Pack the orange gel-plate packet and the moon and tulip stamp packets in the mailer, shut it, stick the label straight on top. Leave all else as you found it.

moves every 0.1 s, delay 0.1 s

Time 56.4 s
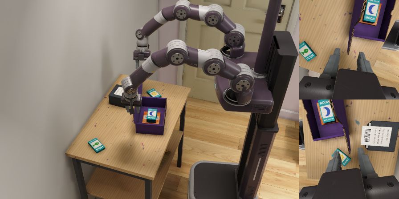C541 R485796656497595470401500510039e542700663 L478796574503595531600500490041e529696555

hold
hold
R501503499 L501502501
R501507498 L501507502
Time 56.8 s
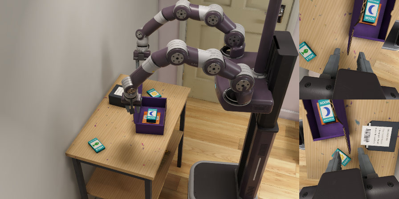C541 R485796656496595470401500510039e542700663 L478796574503595531600500490041e529696555

R501514496499500500500 L502513504
R500519494 L502518506
R500518494 L502518506
R501514495 L501514504
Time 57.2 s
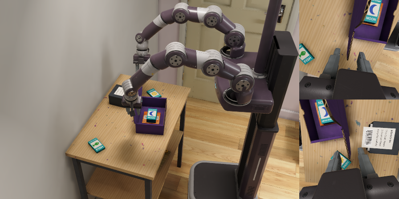C541 R485802654497595469401500510039e541704663 L479803576503595531599500490041e528699556

R501507497500500500500 L501507502
hold
hold
R502499500500500500461 L502499500500500500460
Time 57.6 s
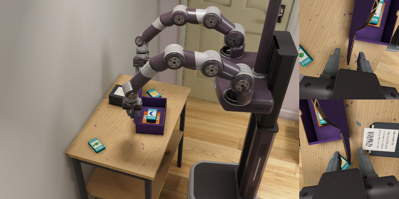C541 R485805653497595469401500510039e539707662 L478806577503595531600500490041e527702557

hold
hold
hold
hold
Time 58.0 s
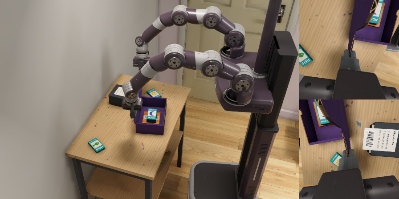C541 R485805653497595469401500510002e539707662 L479806577503595531600500490002e527702557

hold
R502499500500503500500 L502499500500498501500
R504499500501506500500 L503500500500494501500
R506499500501511499500 L506500500500489501500
R507499499501516499500 L507500501500485501500
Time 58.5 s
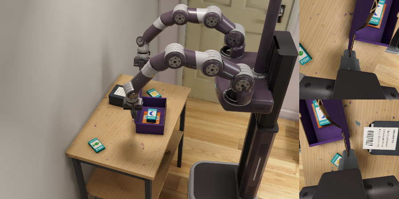C541 R486805653495595469401500516002e540706662 L479806577501595531600500496002e527701557

R508499498501519499500 L508500501500482500500
R509499498501519499500 L509500502500481500500
R509500497501519499500 L509500502500481500500
R508500496501520499500 L508500502500480500500
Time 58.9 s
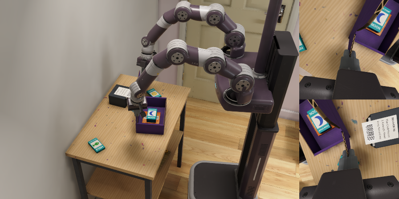C541 R488805653486595472409499542002e543701661 L482806577493595530598500522002e530697557

R508499496501520498500 L508500503500480500500
R508499495500519498500 L508500503500480500500
R507500495500519499500 L507500504500481500500
R507500494501520499500 L507500504500481500500
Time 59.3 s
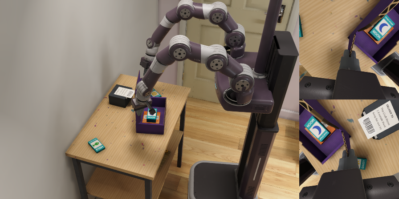C541 R491805651479595476425500566002e546697659 L485806578485595527587500549002e532693559

R507499494501519498500 L507500505500481500500
R507499493500519498500 L507500505500480500500
R506500493500519499500 L507500506500480500500
R506500493500519499500 L506500506500481500500
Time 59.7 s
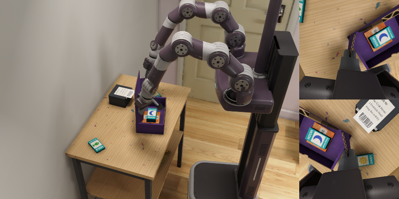C541 R493805648473595483446500584002e548694655 L488806580478595521570500572002e535690563

R505500493500519499500 L506500506500481501500
R505500493500519500500 L505500507500481501500
R507501492500519502500 L506501507501482503500
R508502492500518504500 L508502506502482506500
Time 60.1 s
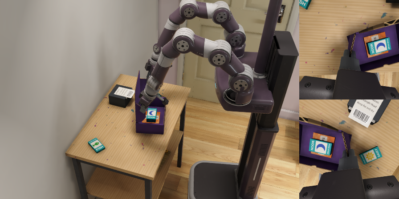C541 R495805645469595491472499596002e548691650 L490806583472595514547501588002e537689567

R510503492499516507500 L510503506502483508500
R512504493499515508500 L511504505502485509500
R512505493499515508500 L511504505503485510500
R511505493499516509500 L511505505504484510500
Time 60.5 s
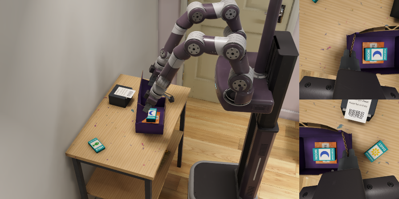C541 R498807642457590500496498600002e557695646 L494807585459591508525503597002e550694570

R511507494498514510500e515510495 L512507504504485511500e533523500
R512509496499512511500 L512509501503488512500e518515505
R513511498500509514500e504506494 L512511499503491515500e506511508
R515513500501506517500e501508495 L512513500504495518500e501514510
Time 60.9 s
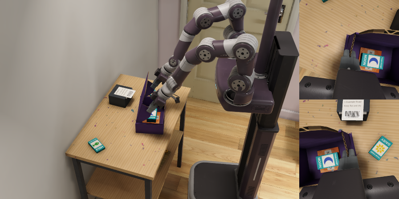C541 R501809639443582507514501599002e566700641 L498810587444582503506500600002e564702570

R515514500502503518500e494509494 L514515499504498519500e496520512
R515517500502501518500e493513493 L515517498502500519500e493527514
R513517500503499518500 L513517497501501520500
R512518501504497518500 L512518496500502520500
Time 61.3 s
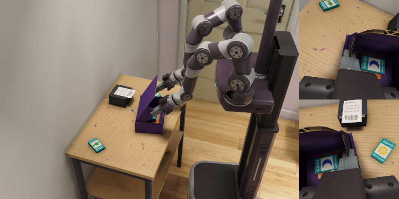C541 R506815639424564510515504599002e565709637 L503815587423564506505498600002e563710575

R511515501504497516500 L511516497500502517500
R509513501503499513500 L509514497500501514500
R507509501502500509500 L507510498500501509500
R505505500501500504514e495513496 L505506498500500505500e489514510
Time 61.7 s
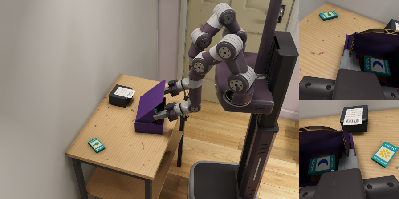C541 R509821639411544510512502599002e565725635 L505821586411544508508499600002e562725579

Re493504497
hold
R501500500500500500500
hold
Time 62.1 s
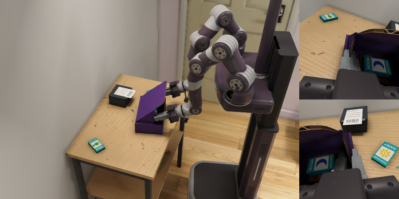C541 R510822639410543510512502599016e563729633 L506822586409542507508499600002e559729581

R505498500
R508495500
R516491501501498498500
R523487504503495496500
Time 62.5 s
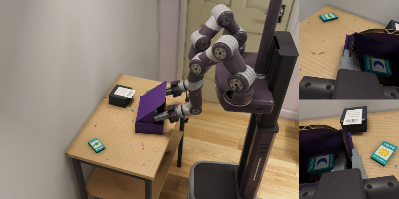C541 R512821639410543510511501599016e564728633 L506822586410542507508499600002e559729582

R524482509505492494500
R521478513506489492500
R517474515507488490500
R512471514507487489500
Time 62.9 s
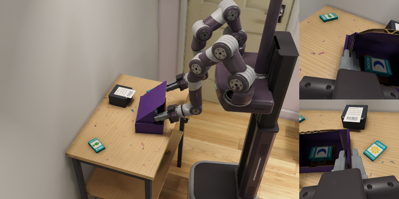C541 R522813643414551502498494600016e566717639 L506822586409542508508499600002e559729581

R506469509507487489500
R501467503507487490540
R496467496507487490540
R493466491508486489540
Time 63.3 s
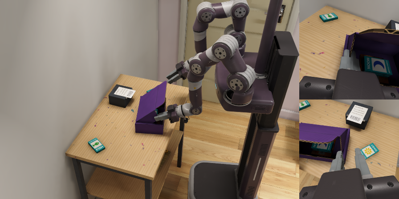C541 R524800646423564493479485597042e570697650 L506822586409542507508499600002e559729581

R491469485508486489538
R490473479508486489500
R489479473507487489500
R488483469507487489500
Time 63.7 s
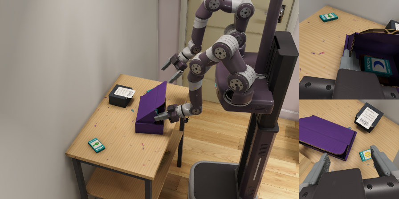C541 R520788640436576487458479588094e577680648 L506822586409542507508499600002e559729582

R487487467507487489500
R486491467507487490500
R485497468507487490500
R485502468507487490500
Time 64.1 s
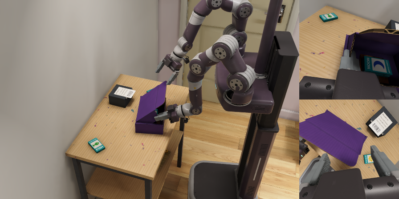C541 R514784626451586486440478577094e576674642 L506822586410542507508499600002e559729582

R487504474505489492500
R491504482504493494500
R493502487502495496500
R494501490502496498500
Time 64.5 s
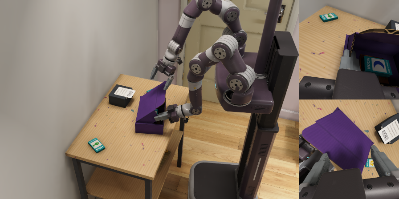C541 R509786617464592487428480566094e563672634 L506822586409542508508499600002e559729582

R496501493501497499500 L501500500
R498499495500498499500
R500499498
hold
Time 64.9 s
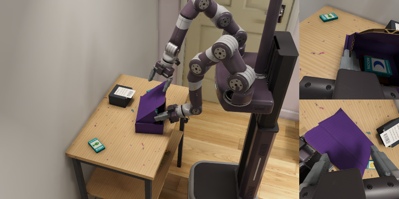C541 R508786614466593488425481563094e559672631 L506822586409542507508499600002e559729582

hold
hold
R501502499499500500500
R501507499500500501500
R503512499e494508496
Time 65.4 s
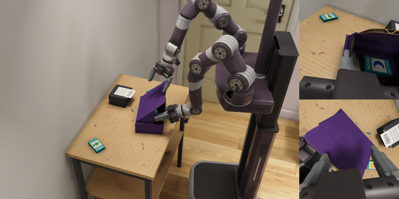C541 R508787614466593487425481563094e558672631 L506822586409542508508499600002e559729582

R506515499500500502500e493509495
R511518500501501503500e492510493
R512518500501501504500
R510515500
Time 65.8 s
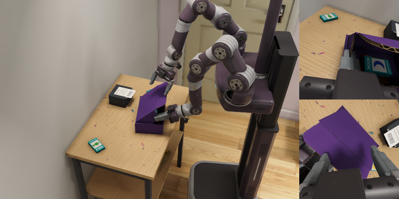C541 R510793613464592487425480563094e556676629 L506822586409542507508500600002e559729582

R508512500501500502500
R506507500
R504504500 L501499500500501498514
hold
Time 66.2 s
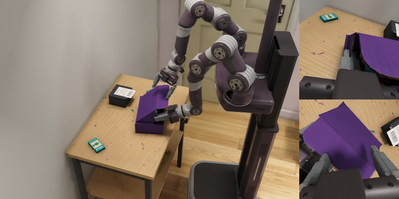C541 R513797613461591488426477564093e554679627 L506822586409541507508500600002e559730582

R502501500500500501500
hold
L501499500
L505498500
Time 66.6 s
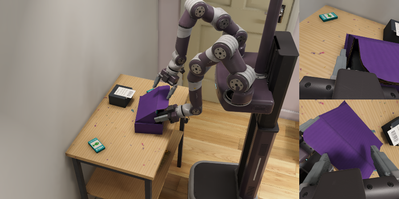C541 R513798613460591488427476564094e554679627 L506822586410542508509500600016e559729581

Re500501500 L510495498e500495503
Re500501501 L516491492501502497500e494487498
Re500501501 L518487485501505494500e486479487
Re500501501 L507485477502508490500e474470466
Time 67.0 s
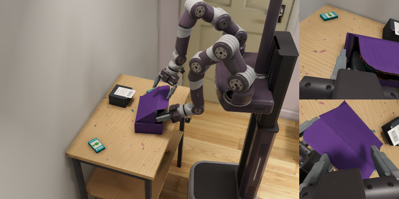C541 R513798613460591488426477564094e554679627 L510820584411544509510499600016e559726581

Re501501500 L491486472502510487500e470465446
L474491476502511485500
L461495485502512485484
L454500495502512485500
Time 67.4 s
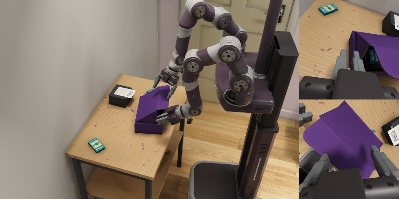C541 R513798613460591488426477564094e554679627 L508816575422559522522493597016e548713563

L452504503502512484500
L453508510502512484500
L455512516502512484500
L461517522501512484500
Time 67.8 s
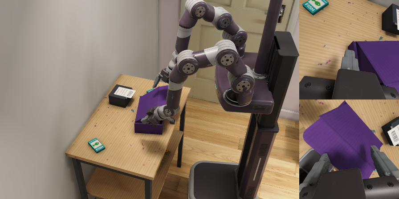C541 R513798613460591488426477564094e554679627 L488818576442573537536483592000e540709554

L468521527501511484500
L479526535502511485500
L489529540503511485500
L498529539502510487500
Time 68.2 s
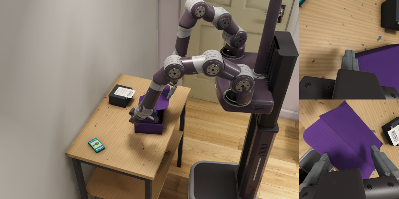C541 R513798613461591488426477564094e554679627 L473827586466582546545471585000e526718558

L503526532501508490500
R501500501500500502500 L507520522501504494500
R501500501501500504500 L509514514
R501501501501501509500 L508508508
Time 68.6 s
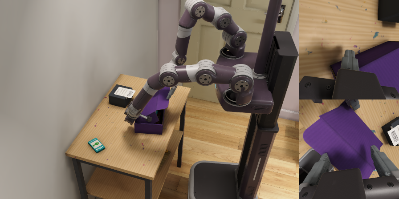C541 R513798613460591488427476564094e554679627 L472838598484585550549463579000e523732564

R500503501502502512500 L508506505501501499500
R499508501502503512500 L508505504501501499500
R498512501501502510500
R496515501
